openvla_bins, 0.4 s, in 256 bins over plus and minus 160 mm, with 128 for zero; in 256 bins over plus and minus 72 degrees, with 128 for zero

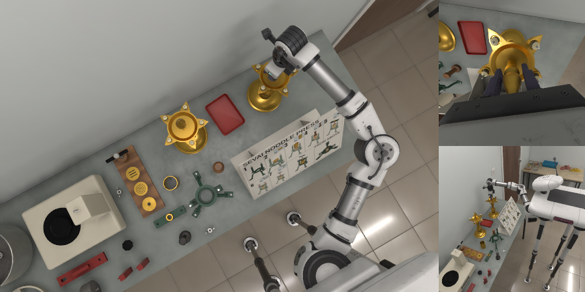R 188 -245 1018, 1 10 99, 66 -75 7, 41. Base. Camera 2056, 0 -10 -99

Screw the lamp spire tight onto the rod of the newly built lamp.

129 128 128 127 119 44 95 128 128 128
